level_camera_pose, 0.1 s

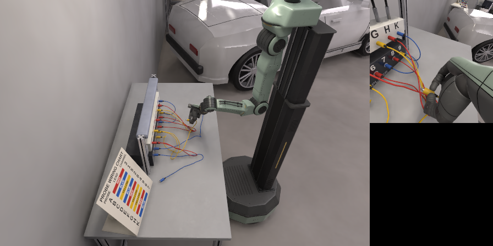R 22 1035 1127, -38 92 -10, -2 10 100, 0, tips 22 42 129, 24 68 132, 8 54 76, -14 52 67. Base. Camera 1977, -1 68 73, 100 1 0
R505759532462592490498510600000t500500500i500500500m500500500r500500500 B500500500

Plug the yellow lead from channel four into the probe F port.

R496756538462592491499509600000t502519490i504482487m500500499
